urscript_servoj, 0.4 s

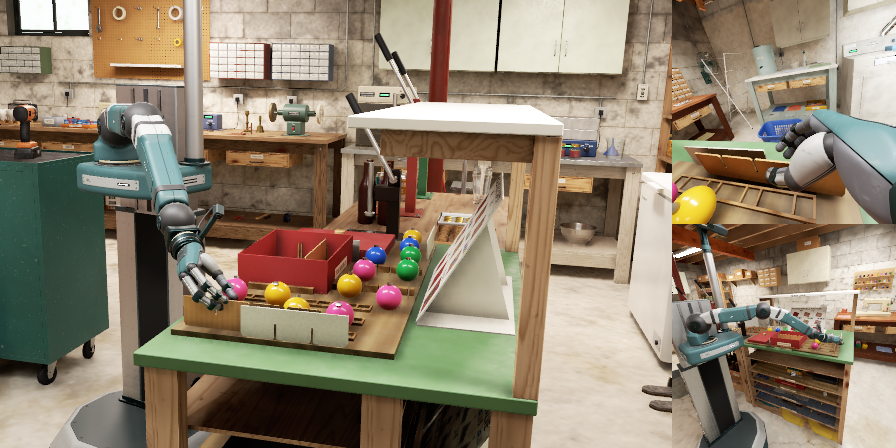R joints -55 78 48 -10 63, 526 718 915, -10 79 -60, 99 16 5, 26, tips 15 26 124, 21 67 125, 4 67 125. Torso joints 689. Base. Camera 1504 1449 1308, -87 -45 -20, -46 89 3
servoj([-0.9523, 1.3653, 0.8424, -0.1697, 1.1007])
rq_move(185)
set_thumb([0.015, 0.026, 0.124])
set_index([0.021, 0.067, 0.125])
set_middle([0.004, 0.067, 0.125])
set_torso([0.689])
set_base([0.000, 0.000, 0.0000])

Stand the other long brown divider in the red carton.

servoj([-0.9525, 1.3993, 0.8166, -0.1796, 1.1011])
